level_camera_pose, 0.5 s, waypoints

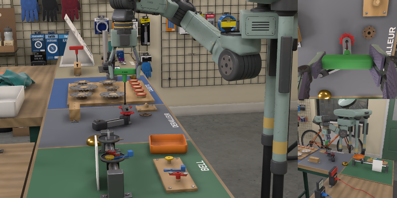R -85 299 1631, 0 100 0, 99 0 11, 73. Base. Camera 452, 0 23 97, 100 1 0
R479575658500600500599500511073 B500500500

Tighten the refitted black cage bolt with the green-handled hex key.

R479574658500600500536500593064
